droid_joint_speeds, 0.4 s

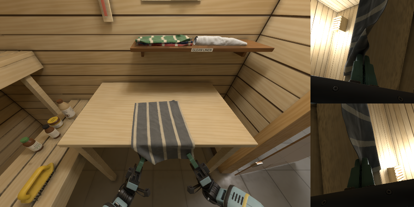R joints 42 37 -66 77 -143 -76 -125, 427 -167 727, 59 53 61, -73 3 68, 2. L joints 23 3 -26 71 -6 70 73, 416 57 722, 62 -41 67, 73 0 -68, 2. Torso joints 354. Base. Head 0 42. Camera 216 0 1262, 74 0 -67, 0 -100 0

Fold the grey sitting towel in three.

[-0.09, 0.16, 0.00, 0.30, 0.06, 0.18, -0.05, 1.00, -0.18, 0.15, -0.02, 0.39, 0.00, -0.32, 0.09, 1.00, 0.000, 0.000, 0.000, 0.000, 0.00, 0.00]
